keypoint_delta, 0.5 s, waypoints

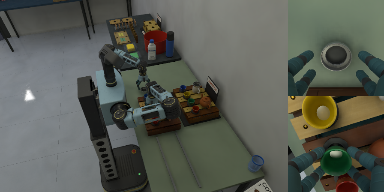R 13 1114 1007, 0 100 0, 100 0 -6, 34, tips 18 -25 131, 19 26 131, -19 26 131, -19 -26 131. L -54 1177 1334, 0 100 -1, 98 0 21, 71, tips 19 44 131, 19 -44 131, -19 -44 131, -19 44 131. Base. Camera 2072, -3 70 72, 100 4 0

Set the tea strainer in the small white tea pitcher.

R501501498515500499485500501t500502499i500495499m500495499r500505499 L501500498504500502495500500t500501500i500500500m500500500r500500500 B500500500
